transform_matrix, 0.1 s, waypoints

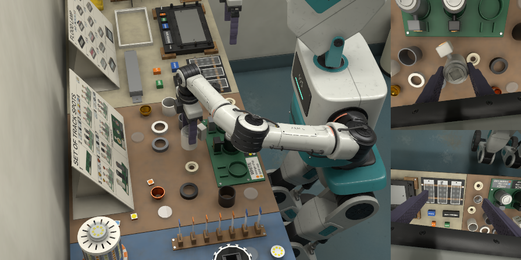R 310 -370 268, 0 0 -100, 0 100 0, 128. L 489 -13 119, 1 0 -100, -24 97 0, 54. Base. Camera 571 1162 1422, -6 -67 -74, -100 9 0
right matrix: -1.000 0.000 0.000 0.310 0.000 1.000 0.000 -0.370 0.000 0.000 -1.000 0.268; gripper: 0.128
left matrix: -0.971 -0.239 0.008 0.489 -0.239 0.971 -0.001 -0.013 -0.008 -0.003 -1.000 0.119; gripper: 0.054
base: 0.000 0.000 0.000

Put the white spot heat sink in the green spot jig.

right matrix: -1.000 0.000 0.000 0.310 0.000 1.000 0.000 -0.369 0.000 0.000 -1.000 0.268
left matrix: -0.738 -0.674 0.004 0.458 -0.674 0.738 -0.001 0.003 -0.002 -0.004 -1.000 0.134; gripper: 0.045
